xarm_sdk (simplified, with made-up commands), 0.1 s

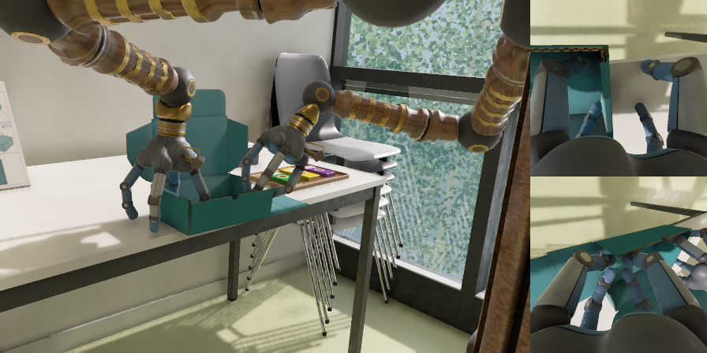R 605 -117 797, 14 57 -81, 72 50 48, 21, tips 0 -20 179, 20 1 179, 0 20 179, -20 0 179. L 663 113 765, 1 9 -100, -66 75 6, 110, tips 0 65 179, 65 1 178, 0 -65 179, -64 0 179. Base. Camera -200 715 1128, 66 -71 -24, -72 -69 6
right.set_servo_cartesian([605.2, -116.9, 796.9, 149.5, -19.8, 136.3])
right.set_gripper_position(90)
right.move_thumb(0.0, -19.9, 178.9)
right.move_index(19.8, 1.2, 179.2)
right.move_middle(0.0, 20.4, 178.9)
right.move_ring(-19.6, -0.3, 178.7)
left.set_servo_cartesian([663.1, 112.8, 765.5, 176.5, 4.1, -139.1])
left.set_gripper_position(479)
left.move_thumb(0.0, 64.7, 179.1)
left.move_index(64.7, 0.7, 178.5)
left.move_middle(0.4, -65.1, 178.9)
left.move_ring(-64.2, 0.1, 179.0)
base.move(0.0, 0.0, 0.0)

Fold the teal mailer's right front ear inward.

right.set_servo_cartesian([611.9, -137.0, 796.1, 148.1, -17.7, 136.2])
right.set_gripper_position(89)
right.move_index(22.0, 0.3, 179.5)
right.move_middle(0.1, 20.2, 178.8)
right.move_ring(-19.9, -0.2, 178.8)
left.set_servo_cartesian([659.5, 116.4, 752.7, 174.4, 5.6, -139.9])
left.set_gripper_position(410)
left.move_thumb(0.0, 64.9, 179.1)
left.move_index(73.8, 4.1, 180.5)
left.move_middle(2.3, -58.8, 179.2)
left.move_ring(-64.6, 0.0, 179.1)
base.move(-0.1, -0.1, 0.0)
